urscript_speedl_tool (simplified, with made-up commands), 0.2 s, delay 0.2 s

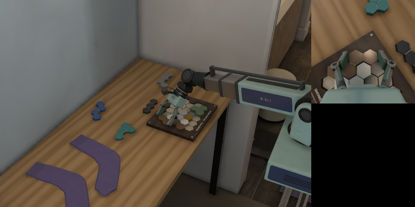R 45 1163 1472, -53 79 -32, -52 0 85, 77. Base. Camera 1194, 0 59 81, 100 0 0

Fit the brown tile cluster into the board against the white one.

speedl(in_tool([0.000, 0.000, 0.000, 0.00, 0.00, 0.00]), a=5)
rq_move(9)
set_base([0.000, 0.000, 0.00])
